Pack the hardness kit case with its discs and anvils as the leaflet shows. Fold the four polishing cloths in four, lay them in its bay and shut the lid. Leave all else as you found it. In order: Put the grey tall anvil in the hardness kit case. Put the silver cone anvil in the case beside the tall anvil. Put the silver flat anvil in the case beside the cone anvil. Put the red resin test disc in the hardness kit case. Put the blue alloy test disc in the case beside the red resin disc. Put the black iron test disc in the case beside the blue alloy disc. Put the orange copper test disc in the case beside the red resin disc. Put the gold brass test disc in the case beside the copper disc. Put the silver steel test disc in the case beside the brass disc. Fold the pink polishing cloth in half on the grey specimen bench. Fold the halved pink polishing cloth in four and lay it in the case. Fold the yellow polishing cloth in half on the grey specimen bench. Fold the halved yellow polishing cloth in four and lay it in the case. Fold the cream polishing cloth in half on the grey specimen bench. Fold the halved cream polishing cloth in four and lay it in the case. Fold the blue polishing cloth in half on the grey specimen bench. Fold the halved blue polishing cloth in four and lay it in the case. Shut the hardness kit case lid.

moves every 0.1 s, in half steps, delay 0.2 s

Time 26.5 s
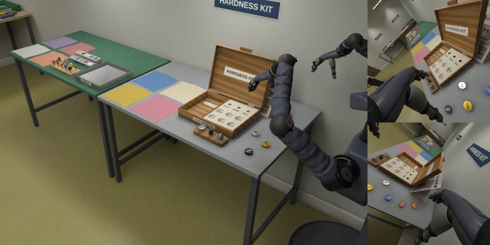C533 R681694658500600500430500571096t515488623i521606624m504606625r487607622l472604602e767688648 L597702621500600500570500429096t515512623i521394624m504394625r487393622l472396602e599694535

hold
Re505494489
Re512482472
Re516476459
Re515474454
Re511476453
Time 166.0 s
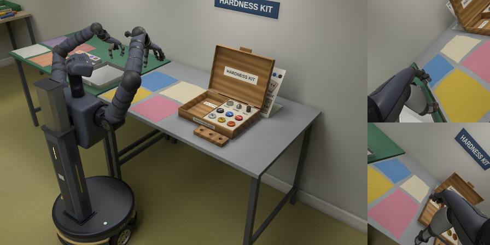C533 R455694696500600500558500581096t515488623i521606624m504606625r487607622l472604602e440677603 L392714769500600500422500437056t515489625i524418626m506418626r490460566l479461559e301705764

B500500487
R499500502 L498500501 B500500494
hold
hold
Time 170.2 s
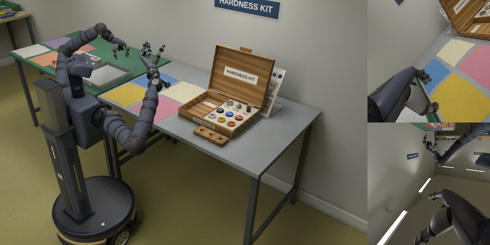C533 R467658663539424552423503563096t515488623i523606624m506606625r490540566l479539560e447734556 L398714767500600500419501441056t515489625i524418626m506418626r490460566l479461559e309705767

R579562566488474607500
R563572572482478599500
R548576574478482591500
R531582575473486586500
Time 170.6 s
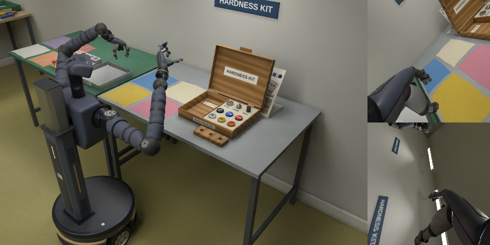C533 R488675679570486570439437548096t515488623i523606624m506606625r490540566l479539560e464744570 L398714767500600500419500441056t515489625i524418626m506418626r490460566l479461559e309705767

R512584574471488581500e545496563
R497586570466492576500e539486559 Le498496499
R485582560464496569500e534480557
R476578549463500562500e529478558
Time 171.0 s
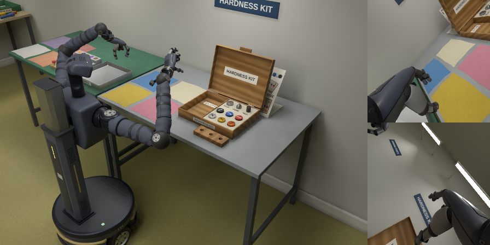C533 R491693693556537574474422558096t515488623i523606624m506606625r490540566l479539560e472744579 L398714767500600500419500441056t515489625i524418626m506418626r490460566l479461559e309705767

R471574542461502556500e525474557
R468568531461506549500e520470554
R467560520461510543500e515468548
R466552511462512537500e512468545
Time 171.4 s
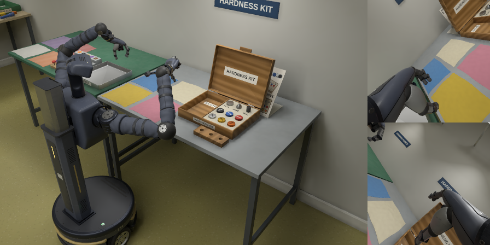C533 R485712703530576558507438578096t515488623i523606624m506606625r490540566l479539560e479739592 L398714767500600500419500441056t515489625i524418626m506418626r490460566l479461559e309705767

R467546505465514529500e509468542
R471540500466514524500e505468535
R474532495467514520500
R477524491470514516500
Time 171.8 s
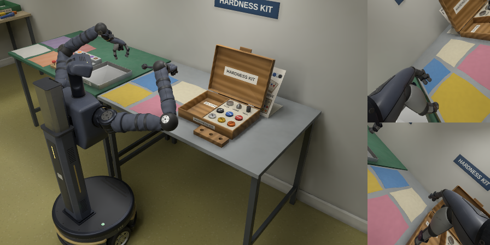C533 R477724704512594531528466590096t515488623i523606624m506606625r490540566l479539560e481732601 L398714767500600500419500441056t515489625i524418626m506418626r490460566l479461559e309705767

R482518491476514512500
R484516489479512509500e498476520
R488512490481510507500e496476513
R490506491486508504500
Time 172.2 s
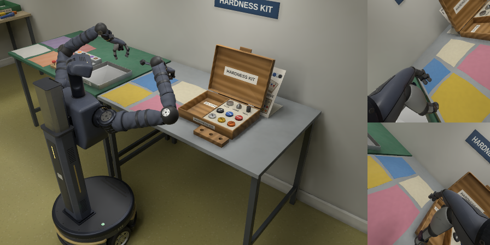C533 R472730702503599511540489591096t515488623i523606624m506606625r490540566l479539560e482727608 L398714767500600500419500441056t515489625i524418626m506418626r490460566l479461559e309705767

R493504494491506504500
R497504497493504502500
hold
hold
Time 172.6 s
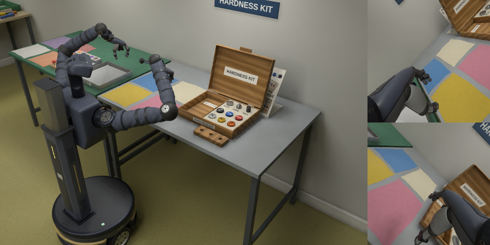C533 R470731700500600501546499589096t515488623i523606624m506606625r490540566l479539560e481723611 L398714767500600500419500441056t515489625i524418626m506418626r490460566l479461559e309705767

R500506500t500502501i500496501m500498500 L506510493t500498500i500502500m500503500
R501516502t500510501i500486501m500489500 L516522488t500497500i500501500
R505528504t500511501i500486501m500488500 L526536480t501488499i499505500m500506499r500500498l500500499
R507536506501502498500t500513501i501489500m500488500 L534546474t500498500i500502500m500502500r500501500l500501500
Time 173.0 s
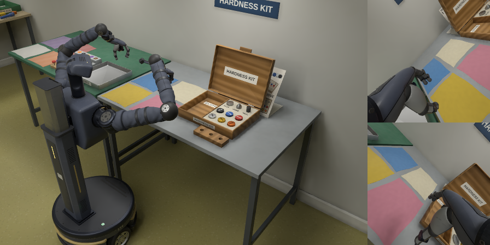C533 R470732700500600500546500589096t515489623i523602625m506605625r490540566l479539560e481723611 L399715766500600500419500441054t515488625i524419626m506419626r490460566l479461559e309705767

R505544505t500512500i501489500m500488500 L540556468500498500500t500490499i500507500m500506499r500500499l500500499
R505548505502500501500t500512500i500489500m500488500 L545560465t499503500i500501500m500499500r500500501l500500501
R507550506502500501500t500511500i500495500m500488500 L545564465
R509548507t500504500i500496500m500495500 L545564465501500498500
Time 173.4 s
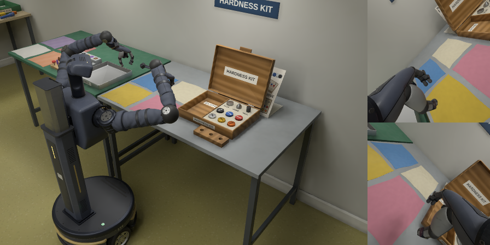C533 R471741701501600500547500588066t515506625i524585626m506588625r490540566l479539560e482726610 L407726760500600500419500441040t515480624i524424626m506425625r490460565l479461559e314707768

R507548506t500503500i500497500m500496500 L545564465i500499500
R505548505502502499500t500498500i500500499m500499500 L545562465501498498500e544504498
R507550506t500505499i500498499m500496499r500500499l500500499 L546562463e547504495
R507550506t500503500i500499500m500499500r500501500 L545562465e551510496
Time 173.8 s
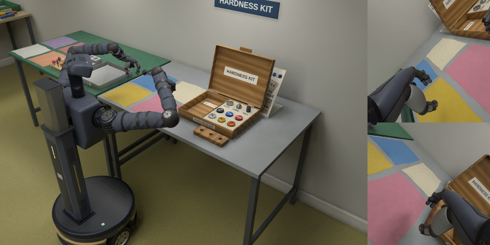C533 R473751702501600501547499588051t515513625i524579626m506579625r490540566l479539560e483731608 L417740753501600501420501441047t515484624i523422626m506422625r490460566l478461560e323710770

R505548505t500505500i500497501m500498500r500500499 L545564465e554514494
R503548505t499500500i500500501m500501500r500500501e499508489 L545562465
R503550503t500499500l501500501e499510487 L541566466500498500500
R502548501 L537568471501498498500
